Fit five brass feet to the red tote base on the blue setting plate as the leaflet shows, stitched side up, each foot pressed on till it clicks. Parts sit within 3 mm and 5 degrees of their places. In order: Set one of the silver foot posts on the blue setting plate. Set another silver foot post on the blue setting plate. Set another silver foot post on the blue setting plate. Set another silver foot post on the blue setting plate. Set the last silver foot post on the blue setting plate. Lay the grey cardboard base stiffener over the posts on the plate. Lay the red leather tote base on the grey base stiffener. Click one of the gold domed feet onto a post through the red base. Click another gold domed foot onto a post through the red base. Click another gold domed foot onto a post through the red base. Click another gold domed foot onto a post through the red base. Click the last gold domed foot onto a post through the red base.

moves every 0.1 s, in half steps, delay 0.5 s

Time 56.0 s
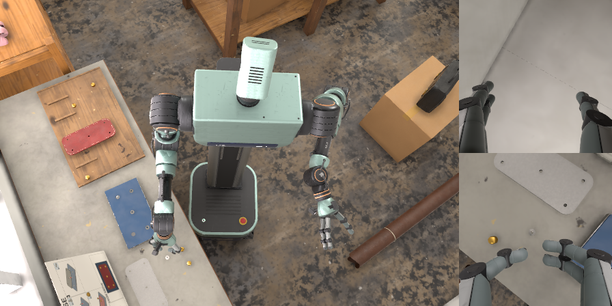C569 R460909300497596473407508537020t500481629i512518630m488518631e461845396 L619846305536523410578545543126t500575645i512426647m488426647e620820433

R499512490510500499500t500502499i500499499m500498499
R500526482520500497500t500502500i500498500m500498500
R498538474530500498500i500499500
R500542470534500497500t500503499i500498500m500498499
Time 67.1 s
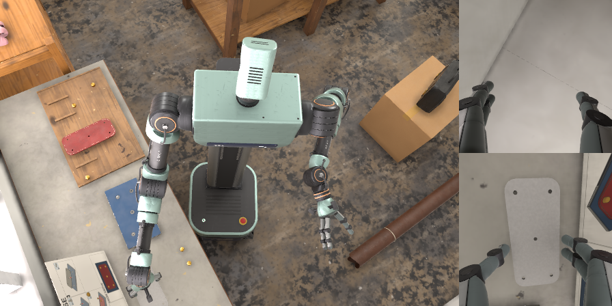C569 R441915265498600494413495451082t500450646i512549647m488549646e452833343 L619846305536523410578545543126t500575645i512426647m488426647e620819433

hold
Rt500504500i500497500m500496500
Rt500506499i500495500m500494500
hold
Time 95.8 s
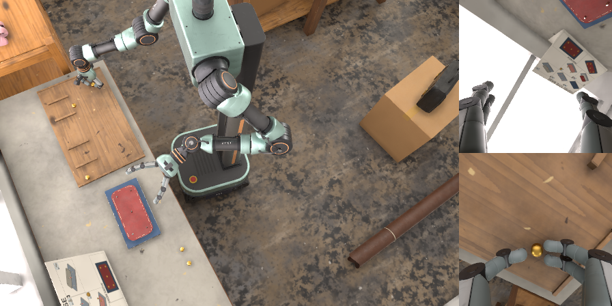C569 R358921498501600500410501544023t500480629i512519630m488519630e431836516 L441846351425523438565545439126t500575645i512426647m488426647e564819389

R500498502i500495500m500495500
Rt500505500
Rt500503500i500495500m500495500
R502498502t500503500i500495500m500495500
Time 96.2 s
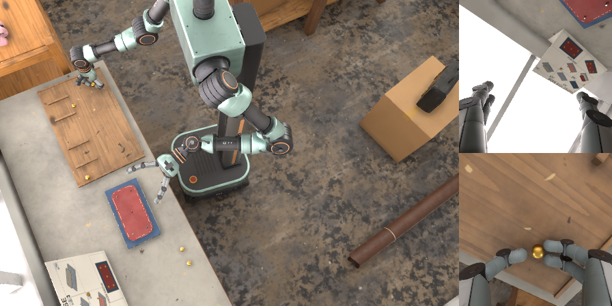C569 R359921498500600500410500544022t500480629i512519630m488519630e431836516 L442846351425523438565545439126t500575645i512426647m488426647e564819389

Ri500495500m500495500
Rt500498500i500495500m500501500
R502500502t500501499i500499499m500498499
Rt500505497i500497498m500496498
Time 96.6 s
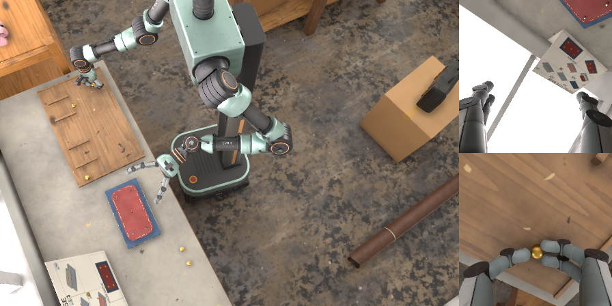C569 R358921498500600500410500544012t500485629i512514630m488514630e431836516 L442846351425523438565545439126t500575645i512426647m488426647e564819389

Rt500507496i500497497m500495497
Rt500506497
Rt500506497i500496498m500494497
hold
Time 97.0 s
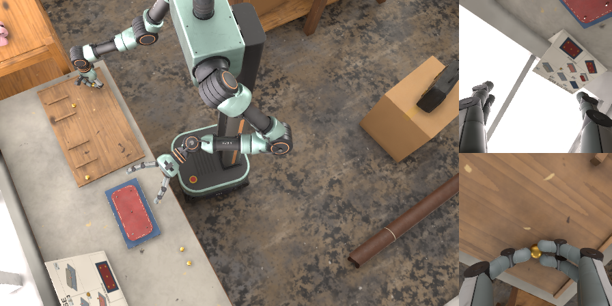C569 R358921498500600500410500544010t500485629i512511631m488513631e431836516 L442846351425523438565545439126t500575645i512426647m488426647e564819389

hold
hold
hold
hold
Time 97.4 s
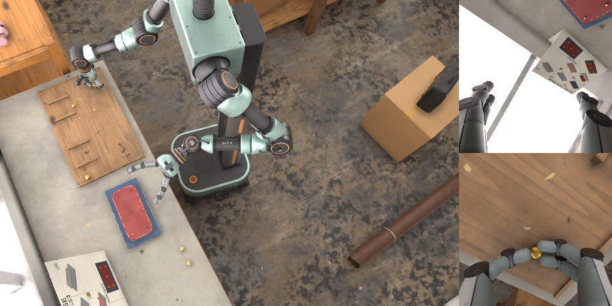C569 R358921498500600500410500544009t500485629i512511630m488513631e431836516 L442846351425523438565545439126t500575645i512426647m488426647e564819389

hold
R502484502
R502470502500500502500
R502464502499504508500
R504466501498510516500
R506464501495516523500
R508462503492518527500
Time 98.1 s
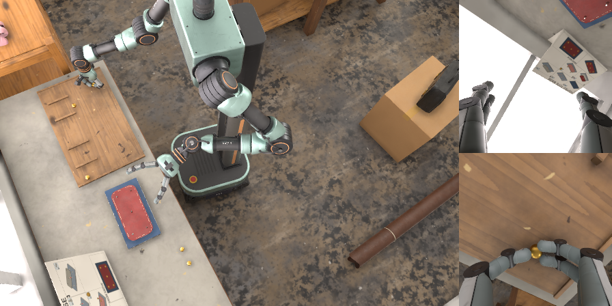C569 R358921498500600500410500544009t500486629i512511630m488513631e432836516 L442846351425523438565545439126t500575645i512426647m488426647e564819389

R513460504490522528500
R519460505489524524500t500507497i500495497m500493496
R527462508491528519500t500506498m500493497
R534468511490526514500t500507497m500493496
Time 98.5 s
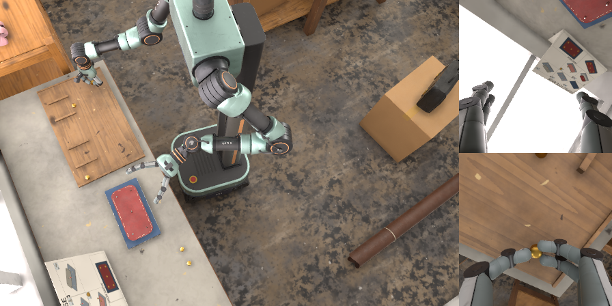C569 R358914498492600499412494548009t500486629i512511630m488513631e440840519 L441846351425523438565545439126t500575645i512426647m488426647e564819389

R534478511491522507500t500506497
R526490511494516503500m500493496
R515496508498510500500
hold
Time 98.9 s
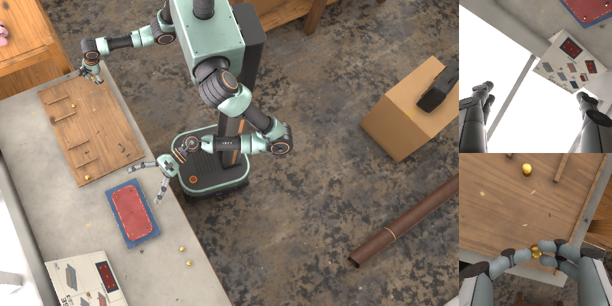C569 R361906499474596495423483562009t500486629i512511630m488513631e454844525 L442846351425523438565545439126t500575645i512426647m488426647e564820389

hold
hold
hold
hold
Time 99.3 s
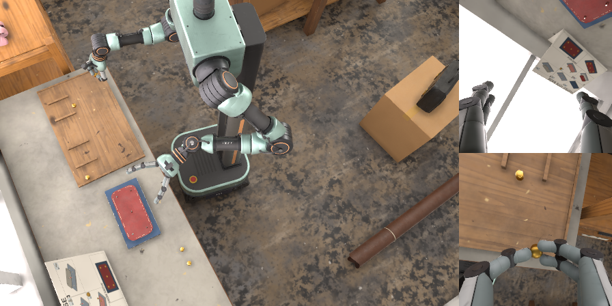C569 R367902501469595494434482573009t500486629i512511630m488513631e461845529 L442846351425523438565545439126t500575645i512426647m488426647e564820389

B500500505
B500500513
B500500523
B501500533
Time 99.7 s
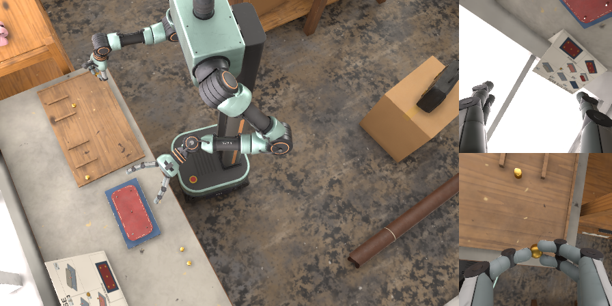C569 R367902501469595495435482574009t500486629i512511630m488513631e461845529 L442846351425523438565545439126t500575645i512426647m488426647e564820389

B501500542
B501501551
B501501558
B502500564
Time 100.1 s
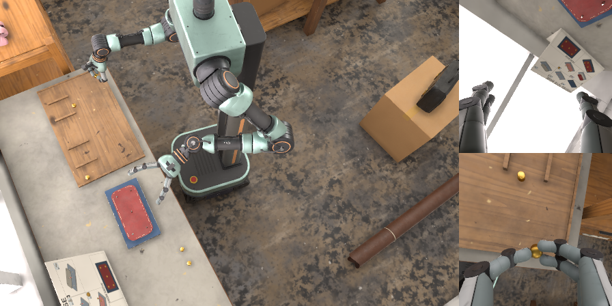C569 R366902497469595494432483571009t500486629i512511630m488513631e459845527 L446846349427523435567545441126t500575645i512426647m488426647e566820391

B502500573
B501500578
B501501582
B501500584
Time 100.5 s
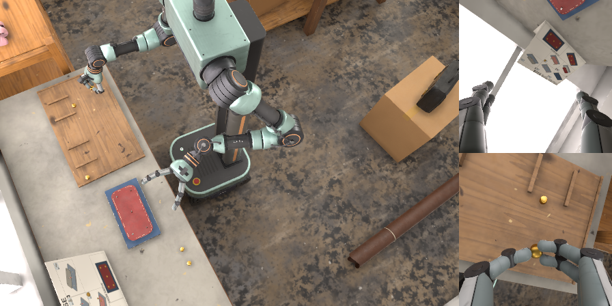C569 R363902477470595490423483561009t500486629i512511630m488513631e451845520 L462846341437523426574545451126t500575645i512426647m488426647e576819400

B502501587
B502500585
B502501584
B501500584
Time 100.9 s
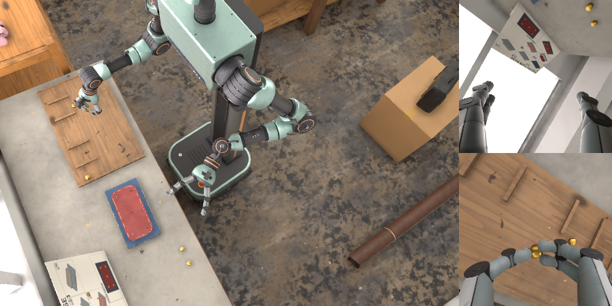C569 R364902446473595483412483544009t500486629i512511630m488513631e440845507 L490846335454523414583545468126t500575645i512426647m488426647e588819417

B502501583
R502498502 B502500579
B502501573
B501500566
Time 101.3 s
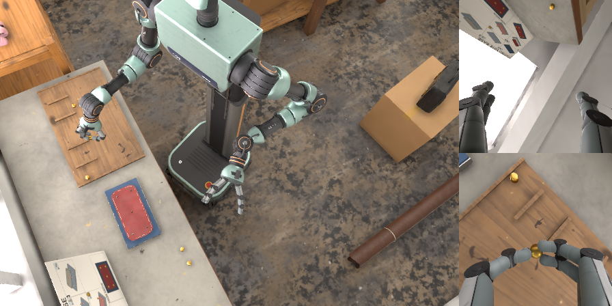C569 R375902408479595477403482518009t500486629i512511630m488513631e432845489 L526846335479523405589545492126t500575645i512426647m488426647e598819438

B501500559
B501500553
B501501543
B500500535
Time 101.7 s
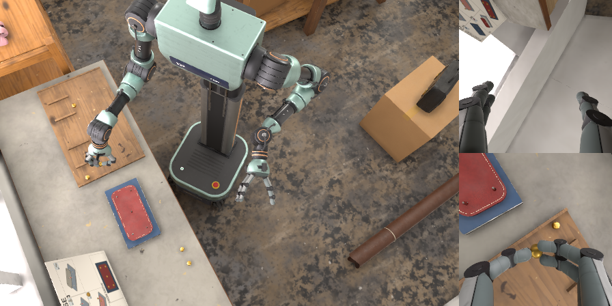C569 R389902383484595473402482498009t500486629i512511630m488513631e429845472 L552846341498523403589545509126t500575645i512426647m488426647e602819459

B500500524
B500500515
hold
hold
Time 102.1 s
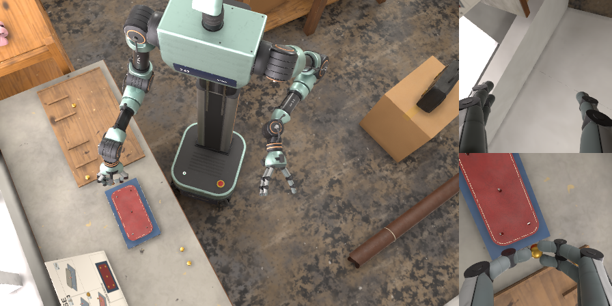C569 R403902366488595471403482483009t500486629i512511630m488513631e429845460 L570846350513523404586545523126t500575645i512426647m488426647e602819474

hold
hold
hold
R498500500504506497500
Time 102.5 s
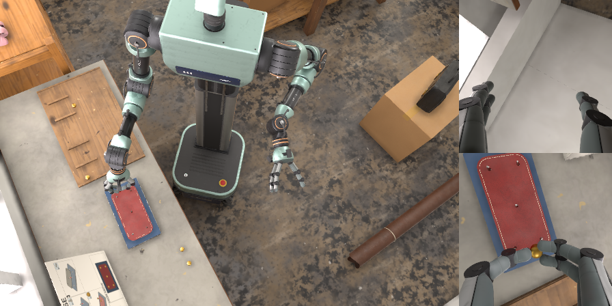C569 R408902361489595470404482479009t500486629i512511630m488513631e430845456 L576846353518523404585545527126t500575645i512426647m488426647e601819479

R496504499507512493500i500496498
R491508495513518490500
R487512494518524487500
R487514492520528487500
R487514494522528487500
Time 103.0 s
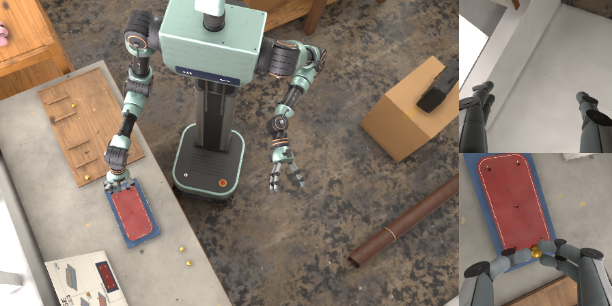C569 R408902361489595471404483480009t500486629i512511630m488513631e429845456 L576846353518523404585545527126t500575645i512426647m488426647e601820479

R489512495521526489500
R489510495519526491500m500492495
R490510497515520494500
R492508497509512495500
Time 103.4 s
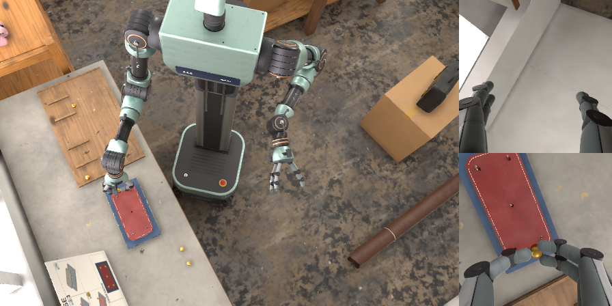C569 R406905360493598482401492492009t500486629i512511631m488513631e426843447 L576846353518523404585545527126t500575645i512426647m488426647e601820479

R494504499506506497500
hold
hold
hold
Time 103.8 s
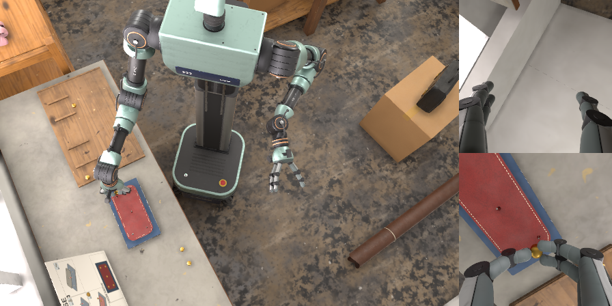C569 R404908359499600497401499510009t500486629i512511631m488513631e424840437 L576846353518523404585545527126t500575645i512426647m488426647e601819479

R500516500498500502500
R497532496499500504500
R497536496
R500526498500500502500
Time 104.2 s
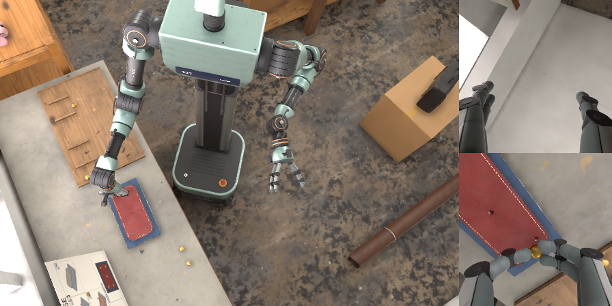C569 R403909358500600500401500514009t500486629i512511631m488513631e423839434 L576846353518523404585545527126t500575645i512426647m488426647e601819479

R500520500
R500514500
R500508502
hold
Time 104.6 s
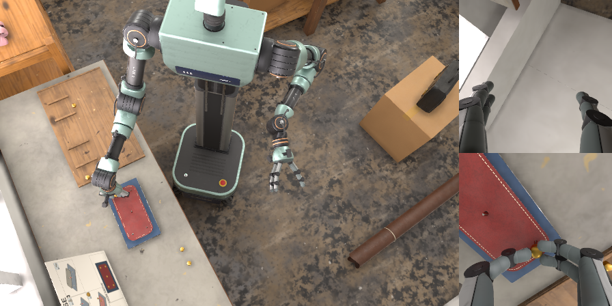C569 R402914358498600500401498514009t500486629i512511631m488513631e424839433 L576846353518523404585545527126t500575645i512426647m488426647e601819479

Rt500507497i500494497m500491495
Rt500508496m500490494
R498502502
R498506502
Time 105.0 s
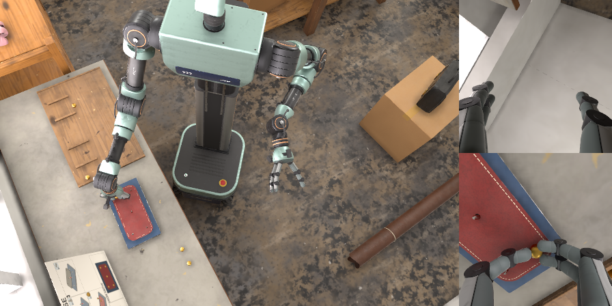C569 R402917357498600500401498514009t500486629i512511630m488513631e424838431 L576846353518523404585545527126t500575645i512426647m488426647e601819479

R498512502
R499518504
R499522504
R499524504
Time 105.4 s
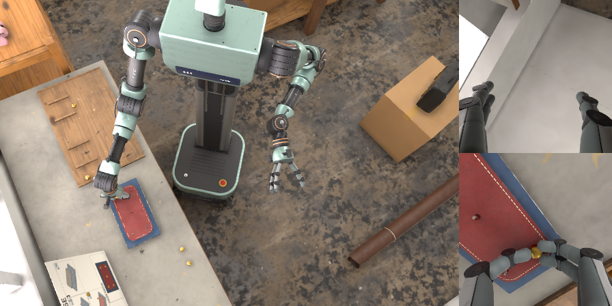C569 R402917357498600500401498514009t500486629i512511630m488513631e424838431 L576846353518523404585545527126t500575645i512426647m488426647e601820479

R498524502t500509496i500494497m500492497
hold
R498522502502500500500
R498512502
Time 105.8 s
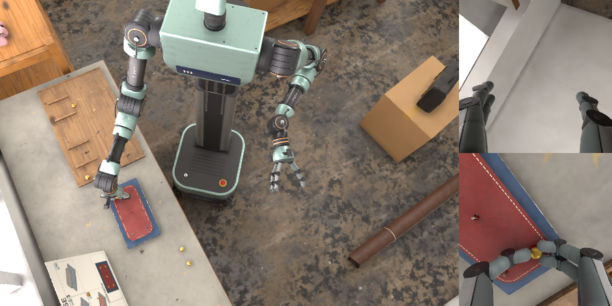C569 R402918357498600500401498514009t500485628i512510630m488513629e424838431 L576846354518523404585545527126t500575645i512426647m488426647e601819479

R499502504
R498494502
R498490502
R498490502
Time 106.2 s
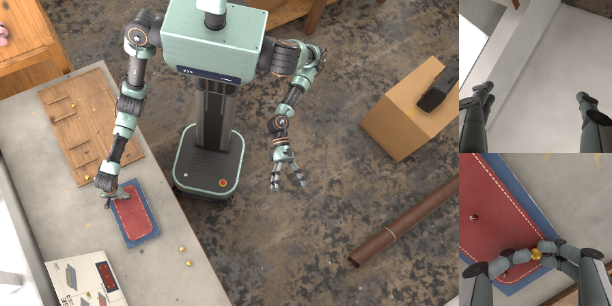C569 R402918357497600499401498514009t500485628i512510629m488513629e424838430 L576846354518523404585545527126t500575645i512426647m488426647e601820479

hold
hold
Rt500507496
Rt500506497i500495497m500493496
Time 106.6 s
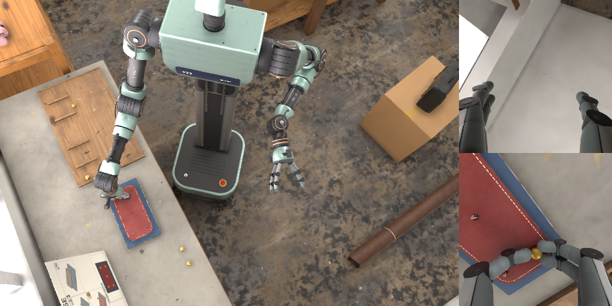C569 R402918357498600500401498514009t500486629i512511630m488513631e425839431 L576846353518523404585545527126t500575645i512426647m488426647e601820479

Rt500504498i500497498m500495498
R500500502t500501499i500499499m500498499
R501502504t500499500i500501500m500501500
Rt500498500i500503500m500503500
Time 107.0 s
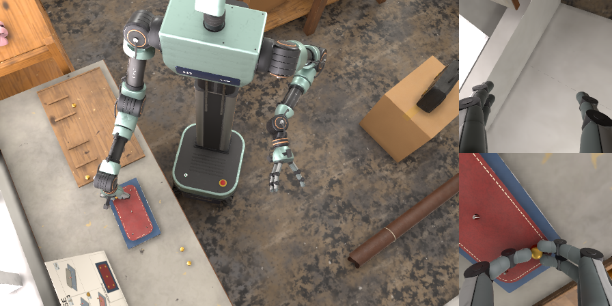C569 R402917357498600500401498514009t500486629i512511630m488513631e424839431 L576846353518523404585545527126t500575645i512426647m488426647e601819479

Rt500496500i500504500m500504500
Rt500495500i500506500m500505500
Rt500495500i500507500
Rt500498501
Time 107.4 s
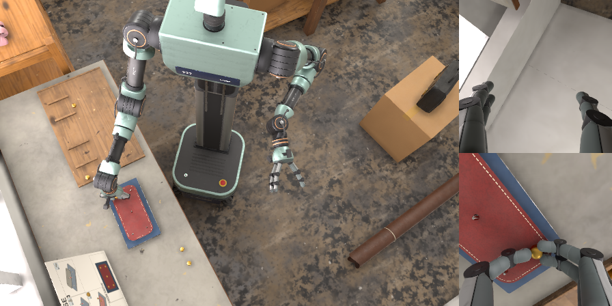C569 R402917357498600500401498514010t500485629i512511630m488513631e424838431 L576846353518523404585545527126t500575645i512426647m488426647e601819479

R500498502i500503501
R500496502
R500484502
R498468502498500500500
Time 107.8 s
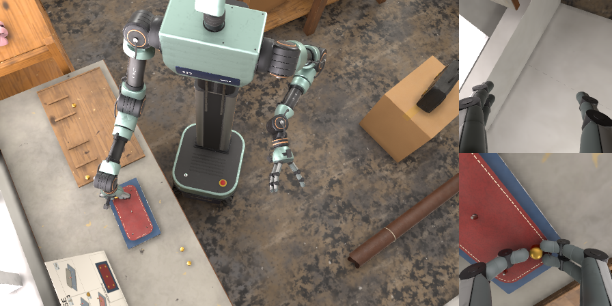C569 R402918358498600500401498514020t500480629i512517630m488518631e424839431 L576846353518523404585545527126t500575645i512426647m488426647e601820479

R495450507492494503500
R486442516487488506500
R466446535483482508500
R446456550479480511500
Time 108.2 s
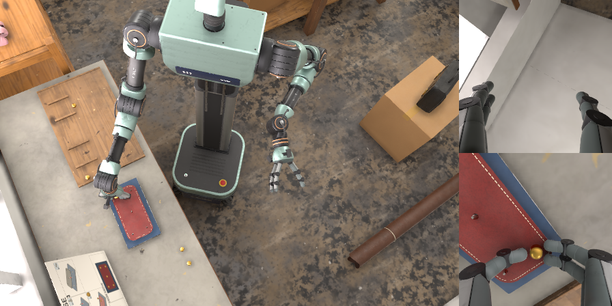C569 R402916358498600500401498514022t500480630i512520631m488519631e424839432 L576846353518523404585545527126t500575645i512426647m488426647e601819479

R436472559478478515500
R432486562478478519500
R428498566487476520500
R428504566493478519500
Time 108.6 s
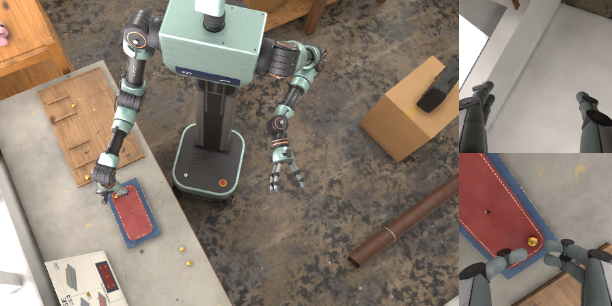C569 R397905362493599490400494505022t500480630i512520631m488519631e422841442 L576846353518523404585545527126t500575645i512426647m488426647e601819479

R428512564500478516500
R435518557506480513500
R449520543507484509500
R468518529505490505500
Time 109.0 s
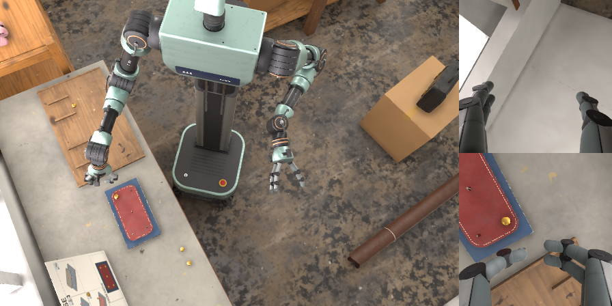C569 R385902373484596477402482492022t500480630i512520631m488519631e410839463 L576846353518523404585545527126t500575645i512426647m488426647e601819479

R486510512
R497504505502498502500
hold
hold
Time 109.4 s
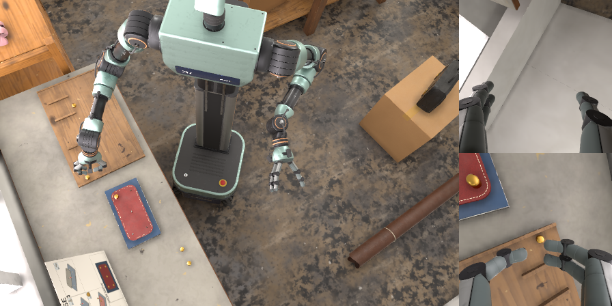C569 R372906384479595476406473478022t500480630i512520631m488519631e401833474 L576846353518523404585545527126t500575645i512426647m488426647e601819479

R500498502
hold
R497506496505500495500
R496516488512500488500
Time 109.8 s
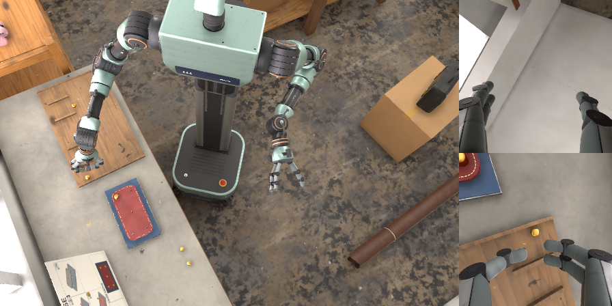C569 R370907385478595477407473475022t500480630i512520631m488519631e400833474 L576846353518523404585545527126t500575645i512426647m488426647e601820479

R493528481519502479500
R492534475525502474500
R495536477525500476500
R498538482520500481500
R499534492512500488500
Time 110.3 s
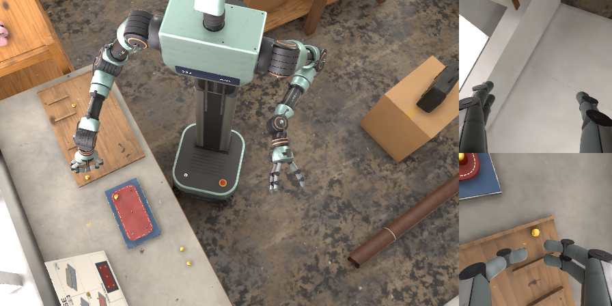C569 R369910384483597483406479474022t500480630i512520631m488519631e400834470 L576846354518523404585545527126t500575645i512426647m488426647e601820479

R500526498
R501514504502500500500
hold
hold
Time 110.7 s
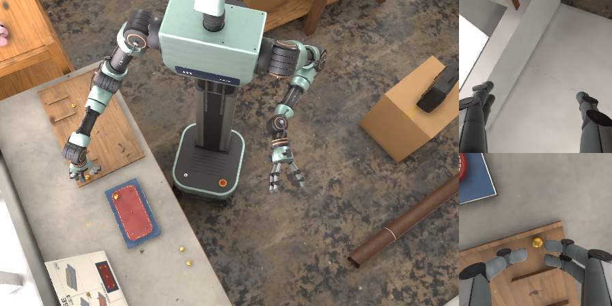C569 R368918380499600498404499473022t500480630i512520631m488519631e401834451 L575846353518523404585545527126t500575645i512426647m488426647e601819479

hold
hold
hold
R502498500t500506500i500495500m500494500
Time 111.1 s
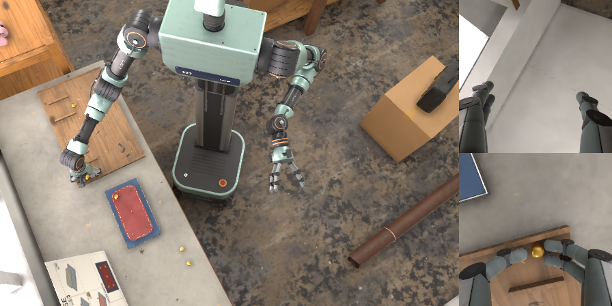C569 R368921380500600500404500473022t500480630i512520631m488519631e402834446 L576846353518523404585545527126t500575645i512426647m488426647e601819479

hold
Ri500494500
R500498500t500503499i500494499m500494499
Rt500498499i500494499m500494499
Ri500494499m500500499
Rt500498500i500494500
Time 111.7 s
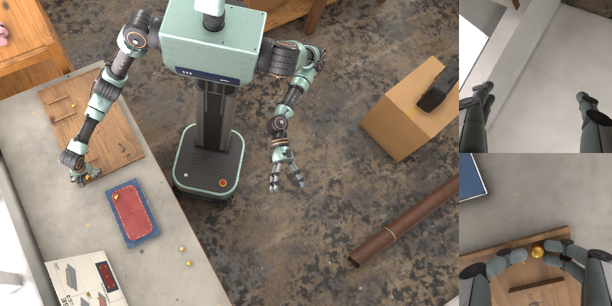C569 R368921380500600500404500473018t500482630i512518631m488516631e403834446 L576846353518523404585545527126t500575645i512426647m488426647e601820479

Ri500494499
Rt500501500i500499499m500499500
Rt500505498i500497497m500497499
Rt500508496i500494496m500494498
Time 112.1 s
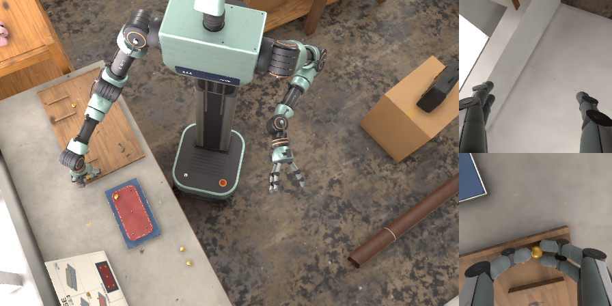C569 R368921380500600500404500473011t500484630i512513631m488511631e402834446 L575846353518523404585545527126t500575645i512426647m488426647e601820479

Rt500509495i500492495m500493497
R504496499i500491495
R504484499t500508496m500492496
R504468499498500500500
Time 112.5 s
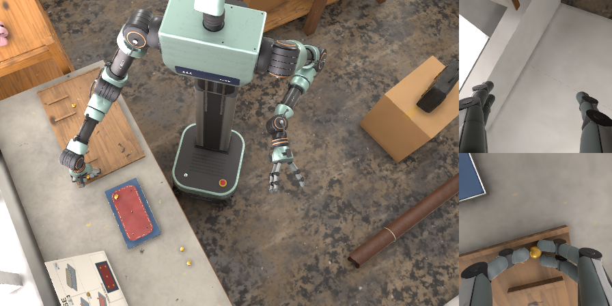C569 R368921380500600500404500473012t500483630i512511632m488512630e402834446 L575846353518523404585545527126t500575645i512426647m488426647e601820479

R506450499495506505500
R512442500489512510500t500505497i500493496m500495497
R528438498484518512500
R550442493479522511500t500506497i500492496m500494497
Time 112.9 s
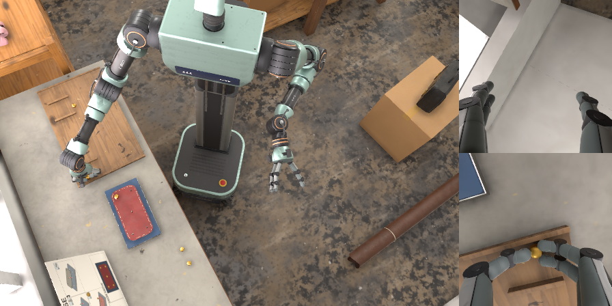C569 R368921380500600500404500473009t500485629i512511631m488511630e402834446 L575846353518523404585545527126t500575645i512426647m488426647e601820479

R567456487477526509500t500507496i500492495m500493496
R576470481475526508500t500508496i500491495m500492496
R580484479476526503500
R582490479482524499500t500505498i500493496m500494497
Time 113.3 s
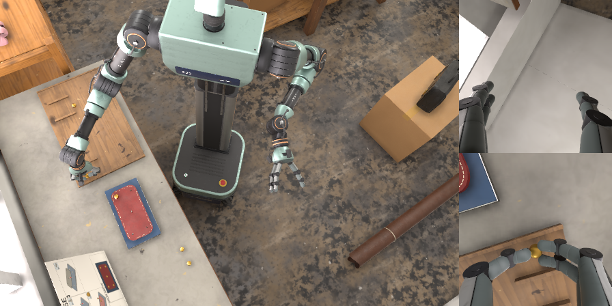C569 R370911379495600495402494479009t500485629i512511631m488511630e401835456 L576846353518523404585545527126t500575645i512426647m488426647e601820479

R582498479497524490500
R578502477510524483500
R575506473517524479500
R575510475520524481500
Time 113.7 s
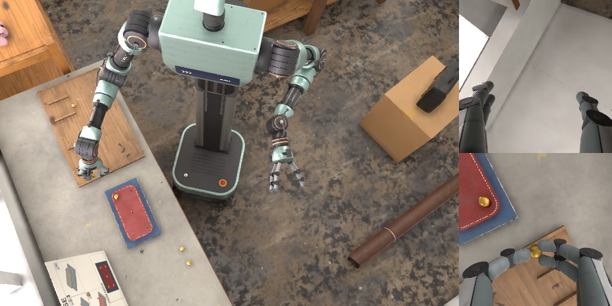C569 R383903376487597480401486498009t500485629i512511632m488511630e409839465 L576846353518523404585545527126t500575645i512426647m488426647e601820479

R575516475522524485500
R566520481521522489500
R551522487515516494500
R533520493510510497500
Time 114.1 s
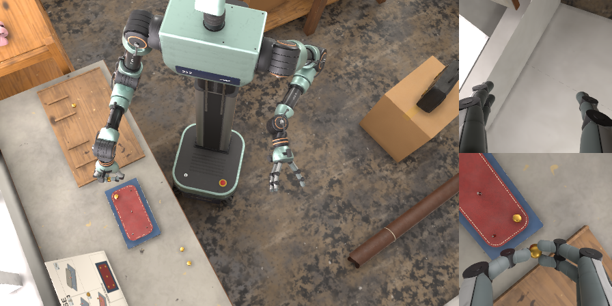C569 R399902371491598481401494516009t500485629i512511631m488511630e421843458 L576846353518523404585545527126t500575645i512426647m488426647e601820479

R516512498
hold
hold
R500498502
